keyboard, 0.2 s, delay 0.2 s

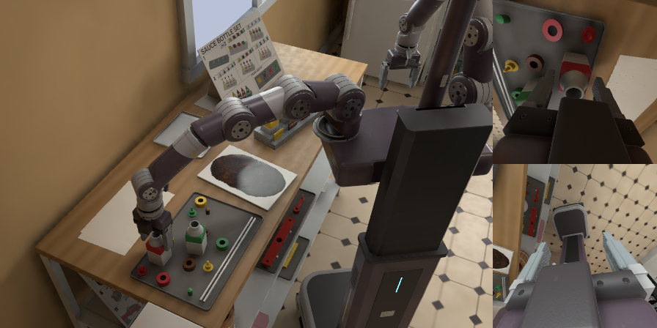R 515 902 1374, 0 100 0, 99 0 12, 94. L -248 1074 838, -1 100 0, -89 -1 45, 68. Base. Camera 1165, 0 68 73, 100 0 0

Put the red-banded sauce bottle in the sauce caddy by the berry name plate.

L> f2 x40
